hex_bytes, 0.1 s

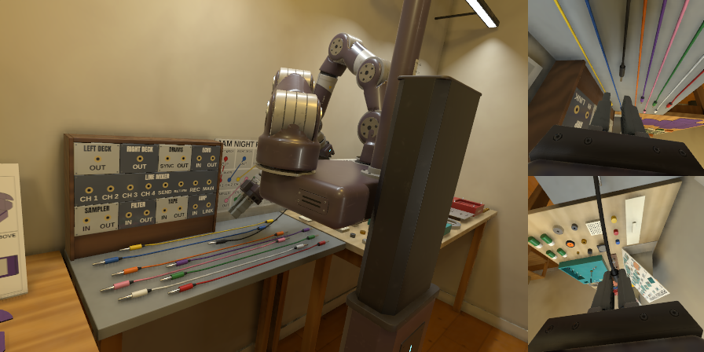R 284 191 1211, 47 77 43, -67 -1 74, 12. L -61 345 978, -59 77 -26, 41 1 -91, 22. Base. Camera 456, 3 21 98, 99 -12 0

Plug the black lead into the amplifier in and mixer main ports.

7847D67B5800800800FFF8A77F884E79F7FC785C54800800800
